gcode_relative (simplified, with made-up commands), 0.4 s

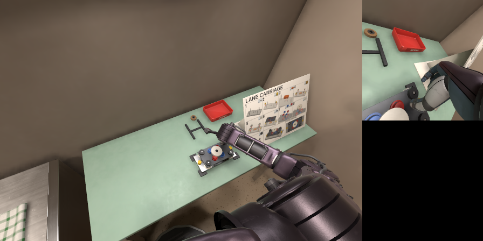R 404 -408 87, 0 0 -100, 53 -85 0, 29, tips 13 11 105, 13 68 105, 6 37 60, -8 35 53, -18 33 48. Base. Camera 119 -37 754, 56 -27 -78, -44 -90 0

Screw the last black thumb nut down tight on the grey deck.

G91 G1 X-0.5 Y-0.1 Z58.2 A0.2 B0.2 C12.9 S27.1
M100 (thumb) -0.4 1.3 -0.2
M100 (ring) 0.0 0.0 1.1
M100 (little) -0.1 0.1 1.0
